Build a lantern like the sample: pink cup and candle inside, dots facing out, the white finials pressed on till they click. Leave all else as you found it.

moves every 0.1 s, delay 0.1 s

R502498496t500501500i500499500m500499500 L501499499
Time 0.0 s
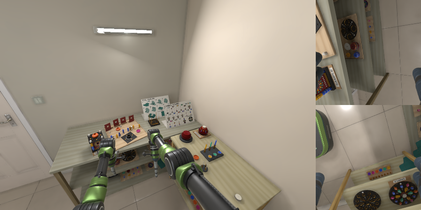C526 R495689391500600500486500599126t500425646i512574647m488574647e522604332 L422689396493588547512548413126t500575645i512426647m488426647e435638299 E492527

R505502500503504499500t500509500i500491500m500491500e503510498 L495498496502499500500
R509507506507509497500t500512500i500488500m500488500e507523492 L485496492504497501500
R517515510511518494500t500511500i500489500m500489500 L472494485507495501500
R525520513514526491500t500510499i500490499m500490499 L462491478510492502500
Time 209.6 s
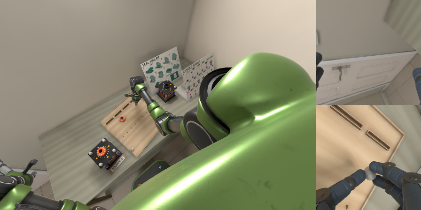C556 R457697396480590538495460592006t500488645i512510646m488513646e512645319 L339649266421547539543588479126t500575645i512426647m488426647e441655217 E460557

R533489519518466490500
R533487521515466486500
R534487522512465484500
R534486524508465482500
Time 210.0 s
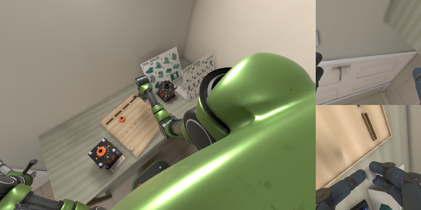C556 R468693404473584547454446571006t500488645i512510646m488513646e517648315 L339649266421547539543588479126t500575645i512426647m488426647e441655217 E460557

R533486524504465481500
R532486525498465480500
R531486525494466480500
R532485526491466482500
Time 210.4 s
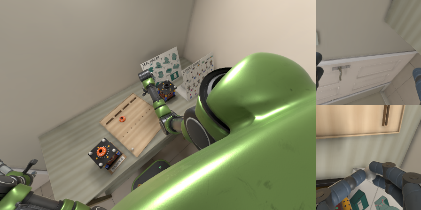C556 R480688413474589538418459541006t500488644i512510646m488513646e517646320 L339649266421547539543588479126t500575645i512426647m488426647e441655217 E460557

R532486526489465484500t500506498m500492497
R534486527488464486500
R534487528488463489500
R534489527489465492500
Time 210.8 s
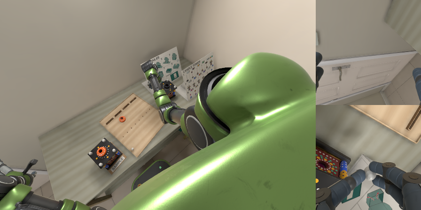C556 R492684422480597515402479505006t500488645i512510646m488512646e516639332 L339649266421547539543588479126t500575645i512426647m488426647e441655217 E460557

R532491525490468494500
R525496519493475496500
R518500513495483498500
R510501506497491499500
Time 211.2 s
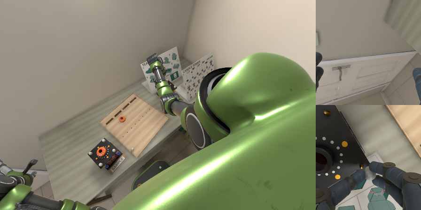C556 R501682429484599498405484474006t500488645i512510646m488512646e517631343 L339649266421547539543588479126t500575645i512426647m488426647e441655217 E460557

R504500502
hold
R500499499501500500500
hold
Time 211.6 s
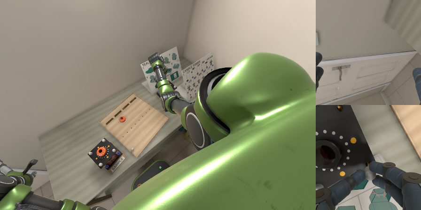C556 R504682431485599494407484467006t500488645i512510646m488512646e518630345 L339649266421547538543588479126t500575645i512426647m488426647e441655217 E460557

hold
hold
hold
R500499498
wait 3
R500503498500500498500t500509496i500494498m500491496
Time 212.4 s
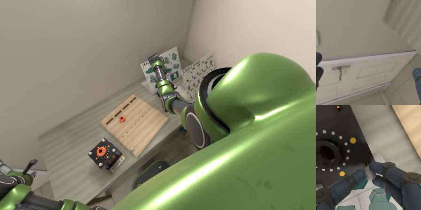C556 R503682431485599495407484467006t500488645i512510646m488512646e518630345 L339649266421547538543588479126t500575645i512426647m488426647e441655217 E460557

R499507498500500496500t500516493i500489496m500485494
R499508498t500519490i500486494m500482492
R499506498t500519490
R500505499m500481491
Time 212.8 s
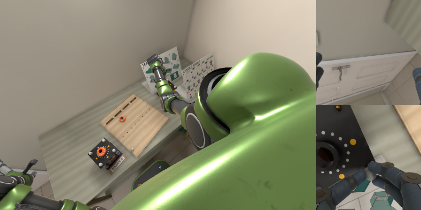C556 R503685431489599494407488467003t500489644i512508646m488512646e517630345 L339649266421547538543588479126t500575645i512426647m488426647e441655217 E460557

R501506499t500518491
R501507499
R501508499
R500510498
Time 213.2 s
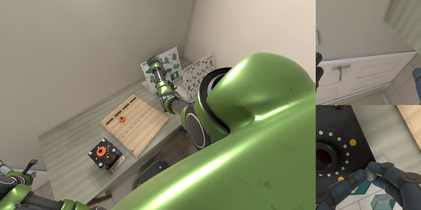C556 R503687431489599494406488467003t500490644i512508646m488512646e517630345 L339649266421547539543588479126t500575645i512426647m488426647e441655217 E460557

R500512499
R500515498
R500519498
R500519498t500519491i500487494m500483493
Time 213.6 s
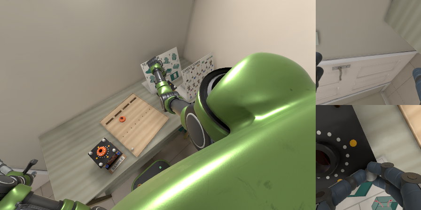C556 R503689432489599495407488467002t500490644i512507645m488512646e517630346 L339649266421547539543588480126t500575645i512426647m488426647e441655218 E460557

hold
hold
hold
R499506498
R499497498
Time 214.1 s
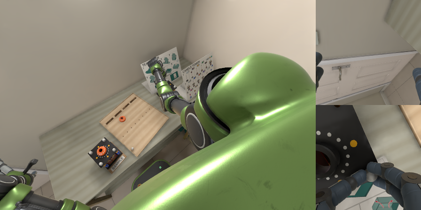C555 R503689433489599496407488467002t500490643i512507644m488512645e517629347 L339649267421547539543588480126t500575645i512426647m488426647e440655219 E460557

R499495498
hold
hold
hold
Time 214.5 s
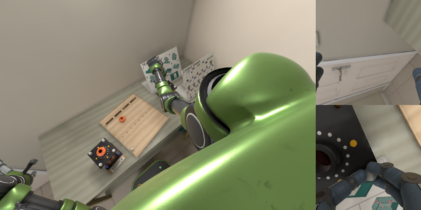C556 R503688430489599494406488467002t500490644i512507645m488512646e517630344 L339649266421547538543588479126t500575645i512426647m488426647e440655217 E460557

hold
R499498499t500515493i500491496m500487495
Rt500505498i500497499m500496499
R499499499t500499500i500501500m500501500
Rt500498500i500502500m500502500
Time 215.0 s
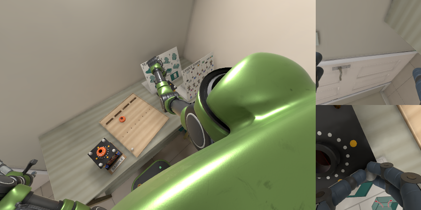C556 R503688431489599494406488467004t500489644i512507646m488513646e517630345 L339649266421547538543588479126t500575645i512426647m488426647e441655217 E460557

Rt500497500i500503500m500503500
R500497499t500497500i500505500m500504500
R500490499t500494500i500512501m500506500
R499481498501499500500t500495501i500514501
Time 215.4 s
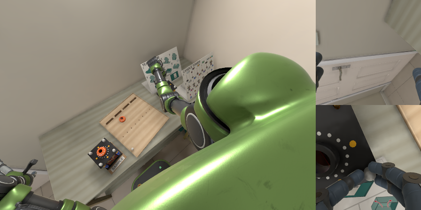C556 R503688431489599495407488467011t500485645i512510645m488516646e517630345 L339649266421547538543588479126t500575645i512426647m488426647e441655217 E460557

R497474491501495500500i500509501m500502500
R494473481500491499500i500503501
R488480466500484499500t500499500
R483489453500478500500i500499500
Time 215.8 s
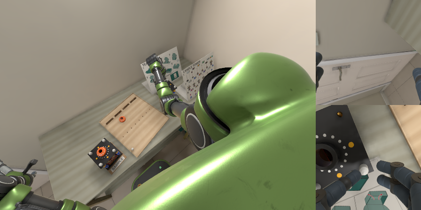C556 R502680427490599495409488460022t500481645i512520647m488519646e517632342 L339649266421547538543588479126t500575645i512426647m488426647e441655217 E460557

R479499444500473500500i500499500
R478505441500471500500
R477510440500470500500
R477512440500469500500
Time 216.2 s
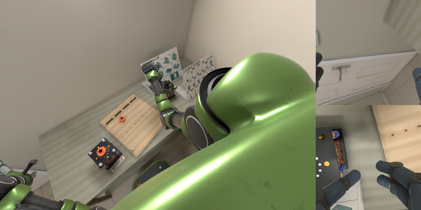C556 R494680408492599492426489433022t500480645i512519647m488519646e518643326 L339649266421547538543588479126t500575645i512426647m488426647e441655217 E460557

R477513441500469500500
R478514441500468500500
R478514441500468500500
R478514441500467500500
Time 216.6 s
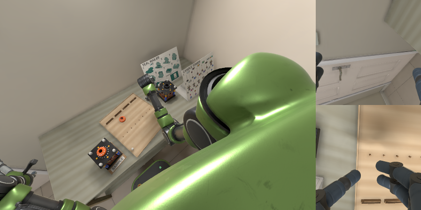C556 R486684388496599490457490410022t500480645i512519647m488519646e521651308 L339649266421547538543588479126t500575645i512426647m488426647e441655217 E460557

R478514441500467500500
R478514441500467501500
R478514441500468501500
R478514441500468501500
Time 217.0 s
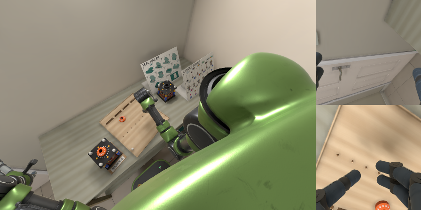C556 R478689367501600490496490401022t500480645i512519647m488519646e528655292 L339649266421547538543588479126t500575645i512426647m488426647e441655217 E460557

R478514441500467501500
R478514441499467501500
R478514441499468501500
R478515441499469501500
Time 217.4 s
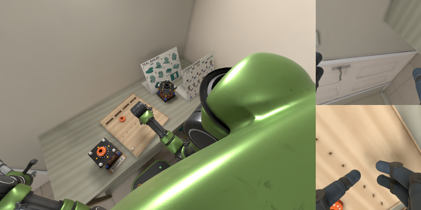C556 R471694349504600492531491405022t500480645i512519647m488519646e537655281 L339649266421547538543588479126t500575645i512426647m488426647e441655217 E460557

R478515441500469501500
R478515441500470501500
R478515441500470501500
R479516442499471501500
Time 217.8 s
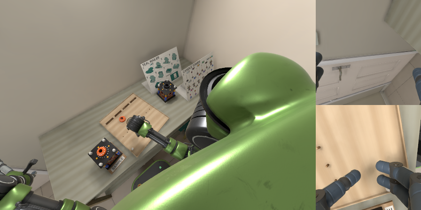C556 R462700326507600494568491427022t500480645i512519647m488519646e546655277 L339649266421547538543588479126t500575645i512426647m488426647e441655217 E460557

R480517446499474501500
R482518452499478501500
R487516464499484501500
R492514477499489500500
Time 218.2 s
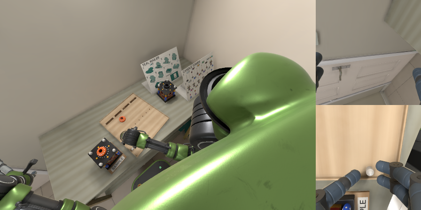C556 R455706307508600497587491451022t500480645i512519647m488519646e549654279 L339649266421547538543588479126t500575645i512426647m488426647e441655218 E460557

R496509489
hold
hold
hold
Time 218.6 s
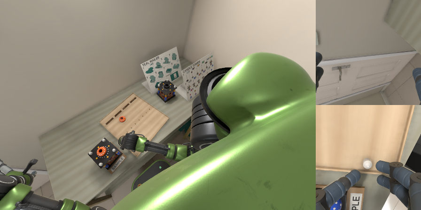C556 R453709303508600497590491457022t500480645i512519647m488519646e549654280 L339649266421547539543588479126t500575645i512426647m488426647e441655218 E460557

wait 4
R502500500
hold
hold
hold
R500509500500499501500
